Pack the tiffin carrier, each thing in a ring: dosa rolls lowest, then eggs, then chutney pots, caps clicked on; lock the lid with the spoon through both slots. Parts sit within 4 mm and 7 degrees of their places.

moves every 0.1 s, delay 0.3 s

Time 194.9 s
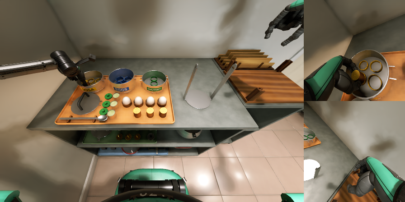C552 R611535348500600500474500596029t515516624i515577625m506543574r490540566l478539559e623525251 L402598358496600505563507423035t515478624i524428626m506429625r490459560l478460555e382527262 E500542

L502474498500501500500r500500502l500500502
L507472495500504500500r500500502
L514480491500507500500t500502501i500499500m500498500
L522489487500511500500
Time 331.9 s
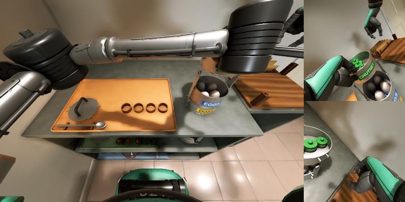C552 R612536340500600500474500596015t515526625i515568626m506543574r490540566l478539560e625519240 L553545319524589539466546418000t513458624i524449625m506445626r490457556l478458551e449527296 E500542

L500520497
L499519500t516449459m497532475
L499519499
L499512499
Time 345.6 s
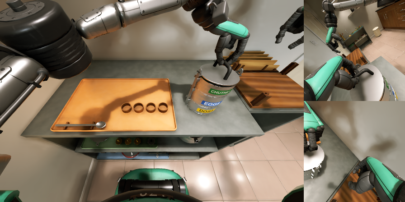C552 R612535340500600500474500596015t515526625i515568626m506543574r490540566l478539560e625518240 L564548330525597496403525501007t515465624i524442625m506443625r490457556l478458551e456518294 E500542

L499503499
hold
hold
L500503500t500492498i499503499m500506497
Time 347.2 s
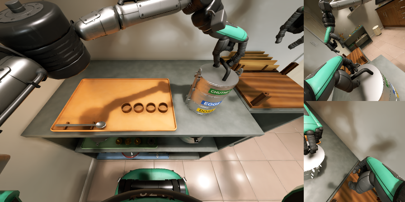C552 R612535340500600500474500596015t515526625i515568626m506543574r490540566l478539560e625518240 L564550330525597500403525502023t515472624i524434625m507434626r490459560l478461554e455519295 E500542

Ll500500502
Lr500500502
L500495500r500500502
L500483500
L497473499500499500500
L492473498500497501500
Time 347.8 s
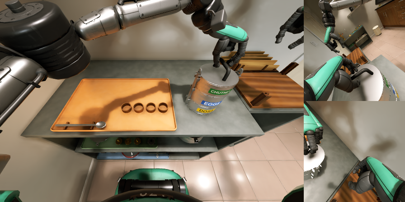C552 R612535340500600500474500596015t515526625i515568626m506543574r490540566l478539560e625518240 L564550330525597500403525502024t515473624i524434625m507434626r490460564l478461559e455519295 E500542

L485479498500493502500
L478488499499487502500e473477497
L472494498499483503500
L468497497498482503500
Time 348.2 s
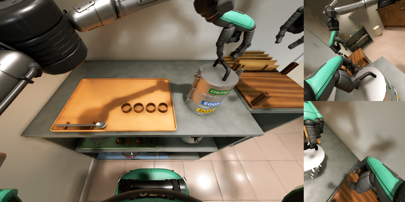C552 R612535340500600500474500596015t515526625i515568626m506543574r490540566l478539560e625518240 L563541330525597500403525500024t515473624i524434625m507434626r490460566l478461559e454515294 E500542

L467498497498482504500
L467499498498481504500e470472485
L467499497499481504500e474470482
L466498497498481504500e477472481
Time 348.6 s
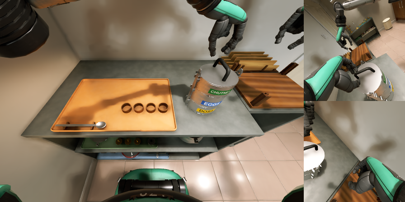C552 R612535340500600500474500596015t515526625i515568626m506543574r490540566l478539560e625519240 L552538329521598503404521479024t515473624i524434625m507434626r490460566l478461559e442505292 E500542

L466498497498482504500e480475481
L467497498498481504500
L468499498499482504500
L471499498499483504500
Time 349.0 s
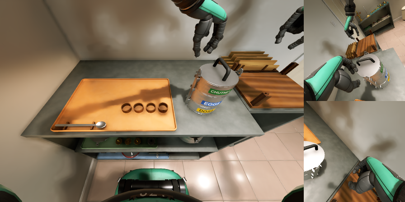C552 R612535340500600500474500596015t515526625i515568626m506543574r490540566l478539560e625518240 L538538328514599506412515454024t515473624i524434625m507434626r490460566l478461559e430494285 E500542

L477499498499487503500
L488499499
hold
hold
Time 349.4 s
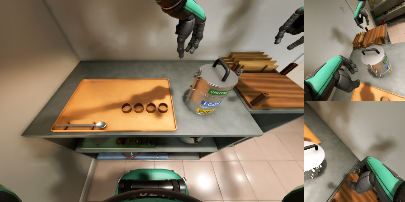C552 R612536340500600500474500596015t515526625i515568626m506543574r490540566l478539560e625519240 L525538328508599507426510433024t515473624i524434625m507434626r490460566l478461559e424486278 E500542

hold
hold
hold
Lt501503500i500496501m500502498
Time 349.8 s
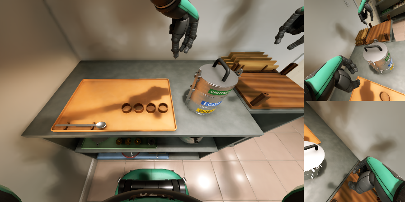C552 R612536340500600500474500596015t515526625i515568626m506543574r490540566l478539560e625519240 L522538328506600507430509429024t515473624i524434625m507434626r490460566l478461559e422485276 E500542

Lt500513502i498484503m499513489
Lt500527501i495471501m499519473
Lt500533499i495467498m499517461
Lt501527497i494477496m501510466
Lt500515497m501502481
Lm500502492
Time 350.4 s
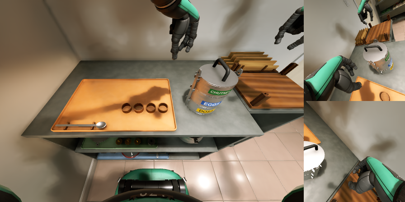C552 R612536340500600500474500596015t515526625i515568626m506543574r490540566l478539560e625519240 L522538328506600507430509429038t515485626i522418628m505447612r490460566l478461559e422485276 E500542

Li499498499m500500494
hold
Rt500498500i500503500m500500502
Rt500488502i501512502m499500515
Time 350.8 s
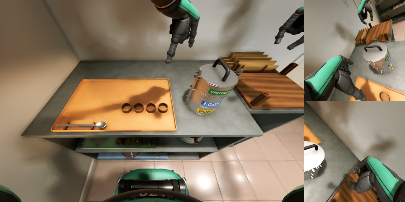C552 R612536340500600500474500596015t515526625i515568626m506543574r490540566l478539560e625519240 L522538328506600507430509429071t515512623i516396625m506456579r490460566l478461559e422485276 E500542

Rt500478501i504525501m497522541
Rt500468499i505528500m497551547
Rt501475497i506523497m500559532
Ri505513497m502542510
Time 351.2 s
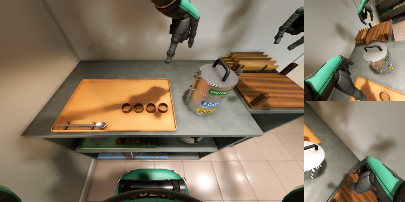C552 R612536340500600500474500596020t515523625i515572626m506543579r490540566l478539560e625519240 L522538328506600507430509429070t515512623i516398625m506456574r490460566l478461559e422485276 E500542

Rt500493498i503507498
Rt500496499i502502499m501506499
Ri501502500
Ri500500501 B498497500
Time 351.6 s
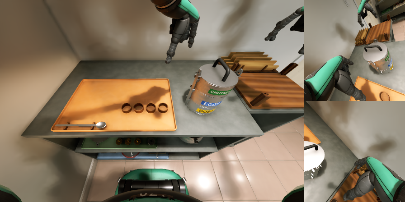C552 R612536340500600500474500596090t515493624i521601626m504595626r490540566l478539560e625519240 L522538328506600507430509429070t515512623i516398625m506456574r490460566l478461559e422485276 E500542

B492489500
Ri500499500 B485480500
Ri500501500 B478472501
B475467501
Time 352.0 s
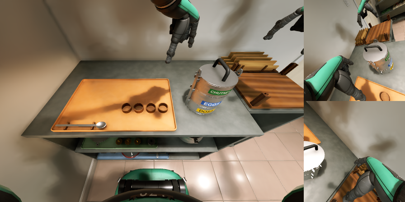C552 R612536340500600500474500596096t515488623i524606624m506606625r490540566l478539560e626519240 L522538328506600507430509429070t515512623i516398625m506456574r490460566l478461559e423485276 E500542

B474466501
B478470500
B482477500
B489486500
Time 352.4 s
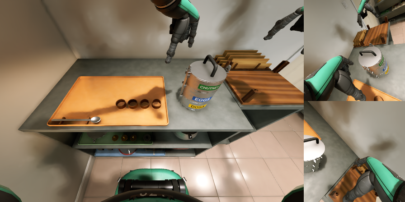C552 R612536340500600500474500596096t515488623i524605625m506606625r490540566l478539560e625519240 L522538328506600507430509429070t515512623i516398625m506456574r490460566l478461559e422485276 E500542

hold
hold
hold
hold
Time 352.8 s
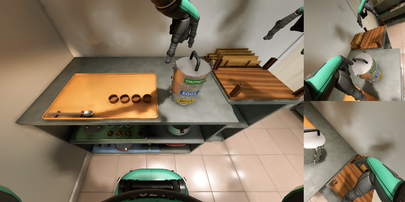C552 R612536340500600500474500596096t515488623i524606624m506606625r490540566l478539560e624519241 L522538328506600507430509429070t515512623i516398625m506456574r490460566l478461559e422485276 E500542

hold
hold
hold
hold
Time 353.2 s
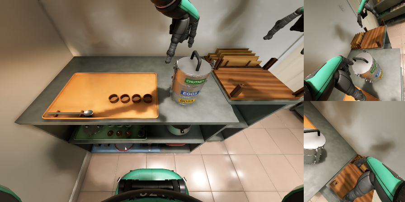C552 R612536340500600500473500596096t515488623i524606624m506606625r490540566l478539560e626519240 L522538328506600506430509429070t515512623i516398625m506456574r490460566l478461559e423485276 E500542

hold
hold
R500500501501500499500
R500500502503499497500
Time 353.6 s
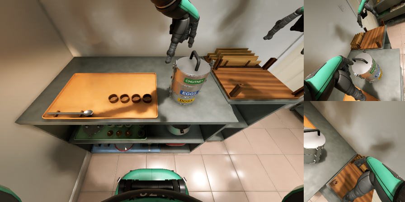C552 R612536340500600500474500596096t515488623i524606624m506606625r490540566l478539560e625519240 L522538328506600507430509429070t515512623i516398625m506456574r490460566l478461559e422485276 E500542

R500500504504499495500
R500499505506499493500e502507499
R500497507508499491500e502509498
R502495507510499489500e503509497
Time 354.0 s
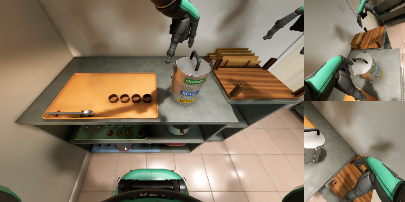C552 R612536341502600501473499596096t515488623i524606624m506606625r490540566l478539560e625519240 L522538328506600507430509429070t515512623i516398625m506456574r490460566l478461559e422485276 E500542

R502491507512498487500e503508495
R503488507514498485500e503508494
R503484507515498483500e503508493
R503478505517498481500e503508491
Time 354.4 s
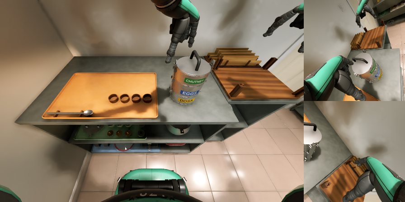C552 R613535343514598512471492595096t515488623i524606624m506606625r490540566l478539560e626521239 L522538328506600507430509429070t515512623i516398625m506456574r490460566l478461559e422485276 E500542

R503472504519498480500e502507488
R502467504522499482500e502506487
R500467509525500490500
R498474516527500504500
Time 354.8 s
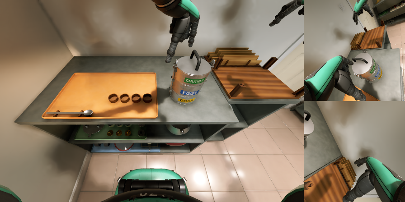C552 R615527347535588532465480592096t515488623i524606624m506606625r490540566l478539560e627524236 L522537327506600507430509429070t515512623i516398625m506456574r490460566l478461559e422485276 E500542

R496483522527497516500
R495490522525494523500e501502491
R494494517523491525500e501503491
R492495510520488525500e501503491
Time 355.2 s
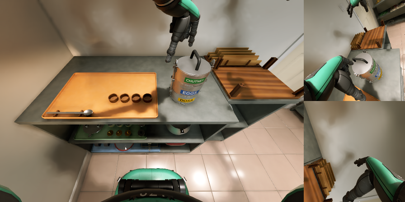C552 R616514352546567559461455581096t515488623i524606624m506606625r490540566l478539560e628527232 L522537327506600507430509429070t515512623i516398625m506456574r490460566l478461559e422485276 E500542

R490499504516485523500e501505493
R489498500513482521500
R489504494509481518500e500488489 Le500500499
R491507489506482515500e498482488
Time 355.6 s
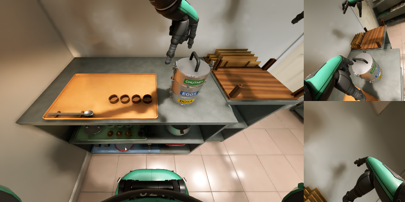C552 R612512360517555582474422557096t515488623i524606624m506606625r490540566l478539560e628529229 L522539328506600507430509429070t515512623i516398625m506456574r490460566l478461559e422485276 E500542

R488515483501479511500e499479486
R487521476498475509500e498474483
R487528473493475505500
R490534474489479501500
